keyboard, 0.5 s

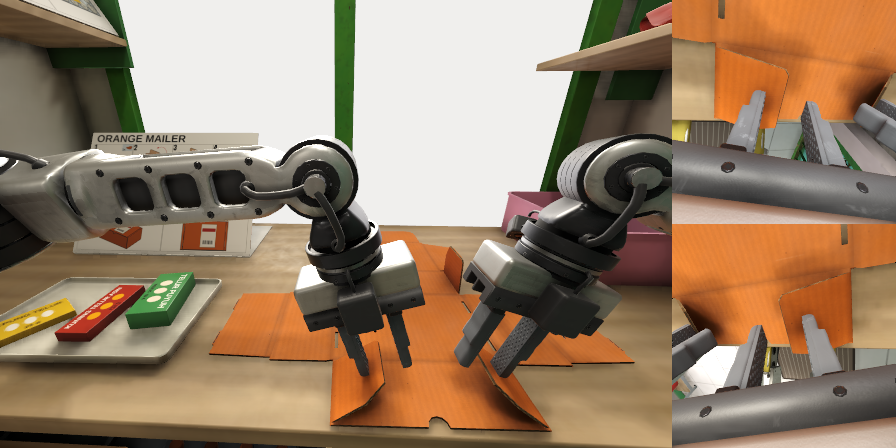R 162 239 216, -31 95 1, 95 31 -3, 35. L 51 240 218, 31 95 -1, 95 -31 -2, 36. Base. Head 6 21. Camera 290, 0 36 93, 100 0 0

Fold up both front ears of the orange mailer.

R> a6 f22 j3 L> d5 f22 l3
